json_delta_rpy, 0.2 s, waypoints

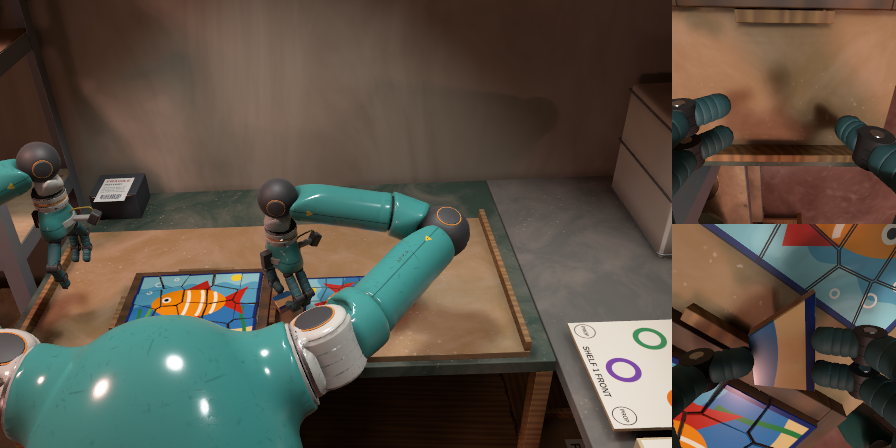R 402 -175 63, 1 1 -100, -84 -54 -2, 33, tips 0 -27 130, 12 24 131, -12 24 131. L 458 236 139, -1 0 -100, -99 12 1, 66, tips 0 42 141, 12 -41 143, -12 -41 142. Base. Camera -623 -215 900, 84 -5 -55, -9 -100 -4

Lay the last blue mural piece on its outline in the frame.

{"right": {"position": {"x": -17.6, "y": 114.7, "z": 0.0}, "rotation": {"roll": 0.5, "pitch": 0.9, "yaw": -17.3}, "grip": 0.15, "thumb": {"thumb_x": 0.0, "thumb_y": 10.9, "thumb_z": -5.4}, "index": {"index_x": 0.0, "index_y": -8.8, "index_z": -3.3}, "middle": {"middle_x": 0.0, "middle_y": -8.8, "middle_z": -3.3}}, "left": {"position": {"x": 0.0, "y": -0.1, "z": -0.1}, "rotation": {"roll": -0.2, "pitch": 0.0, "yaw": -0.1}, "grip": 0.53, "thumb": {"thumb_x": 0.0, "thumb_y": -0.4, "thumb_z": -0.4}, "index": {"index_x": 0.0, "index_y": 0.1, "index_z": 0.1}, "middle": {"middle_x": 0.0, "middle_y": 0.1, "middle_z": 0.1}}}
